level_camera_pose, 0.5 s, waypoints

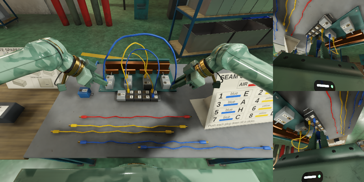R 180 367 329, -55 82 15, -26 0 -96, 14. L -147 339 323, 48 83 28, -50 -1 87, 14. Base. Head 0 52. Camera 573, 0 78 62, 100 0 0
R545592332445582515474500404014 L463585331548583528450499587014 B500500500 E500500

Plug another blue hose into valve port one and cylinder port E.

R545591333444581516473500404000 L464585331549582529450499587000
